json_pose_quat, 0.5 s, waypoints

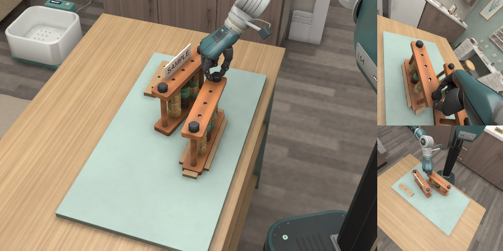R 396 -229 192, 0 0 -100, 97 22 0, 12, tips 12 28 125, 17 65 125, 6 45 70, -10 42 62, -21 40 56. Base. Camera 671 771 1064, -13 -68 -72, -98 20 0
{"arm": {"position": [0.396, -0.229, 0.192], "rotation": [0.002, -0.623, -0.782, 0.001], "gripper": 0.012, "thumb": [0.012, 0.028, 0.125], "index": [0.017, 0.065, 0.125], "middle": [0.006, 0.045, 0.070], "ring": [-0.010, 0.042, 0.062], "little": [-0.021, 0.040, 0.056]}, "base": [0.000, 0.000, 0.000]}

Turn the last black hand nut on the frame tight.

{"arm": {"position": [0.395, -0.228, 0.193], "rotation": [0.000, -0.622, -0.783, 0.001], "gripper": 0.019, "thumb": [0.013, 0.023, 0.125], "index": [0.018, 0.070, 0.125], "middle": [0.006, 0.045, 0.069], "ring": [-0.010, 0.041, 0.062]}}
